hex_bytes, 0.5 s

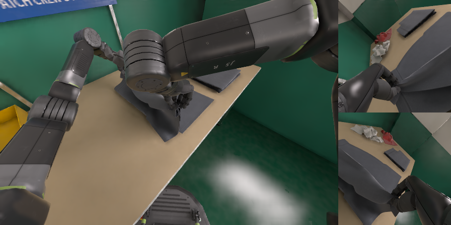R 12 289 266, 0 100 0, 58 0 82, 0, tips 13 42 124, 20 54 126, 5 55 126, -13 48 121, -27 49 110. L -235 362 558, 0 100 -1, -68 -1 -74, 1, tips 16 -37 125, 22 -53 126, 4 -52 125, -13 -47 122, -28 -48 110. Base. Head 3 42. Camera 454, -1 78 62, 100 1 0

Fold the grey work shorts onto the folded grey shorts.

7FC7FE7FE800800800FFF800800800800800800800800800800800800800800800805990801800800800FFF80080080080080080080080080080080080080080080092970C800800800
